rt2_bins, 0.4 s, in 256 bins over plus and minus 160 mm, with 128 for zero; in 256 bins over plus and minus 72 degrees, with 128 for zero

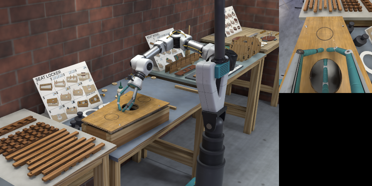R 438 268 119, 3 69 -73, 86 -38 -33, 18, tips 0 -13 199, 11 4 198, -19 11 201. Base. Camera -724 1713 971, 54 -75 -37, -81 -59 1

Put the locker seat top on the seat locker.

0 128 127 120 128 128 128 250 128 128 128 128 128 128 128 128 128 128 128 128
